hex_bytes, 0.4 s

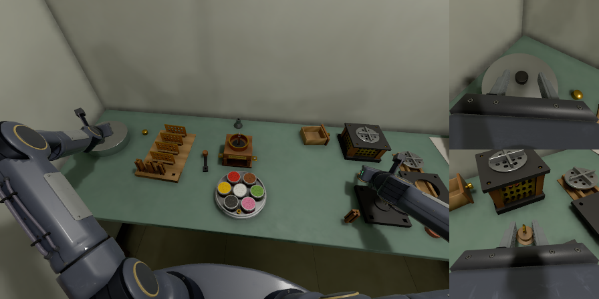R 561 665 462, 32 60 73, 91 0 -40, 30. L -530 621 648, -33 53 78, 92 0 39, 54. Base. Head 7 49. Camera 720, 0 76 65, 100 0 0

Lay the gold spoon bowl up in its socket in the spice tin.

800800800800800800FFF800800800800800800822800800800800800
